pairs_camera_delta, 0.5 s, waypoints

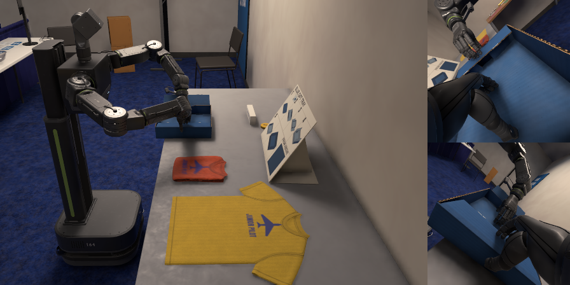R -152 -79 1765, 0 77 63, -2 -63 77, 50, tips 13 9 105, 17 71 106, 3 73 106, -11 70 102, -23 71 92. L -168 -127 1962, 1 90 44, -20 -43 88, 81, tips 13 8 102, 18 -89 104, 3 -90 105, -10 -90 102, -23 -88 86. Base. Camera 808, 1 -89 -46

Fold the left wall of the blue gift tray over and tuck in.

R: position x=+1 y=+6 z=+9 rotation rx=-3.9 ry=-0.7 rz=+0.0 grip=-10 thumb thumb_x=+0 thumb_y=+5 thumb_z=+0 index index_x=+0 index_y=-6 index_z=+0 middle middle_x=+1 middle_y=-5 middle_z=+0 ring ring_x=+0 ring_y=-5 ring_z=+0 little little_x=+0 little_y=-4 little_z=+0 | L: position x=+0 y=+10 z=+7 rotation rx=+1.3 ry=-0.4 rz=+0.7 grip=-10 thumb thumb_x=+0 thumb_y=-2 thumb_z=+0 index index_x=+0 index_y=+0 index_z=+0 middle middle_x=-1 middle_y=+6 middle_z=+2 ring ring_x=+0 ring_y=+1 ring_z=+0 little little_x=+0 little_y=+0 little_z=+0 | base forward=+0 left=+0 turn_left=+0.0
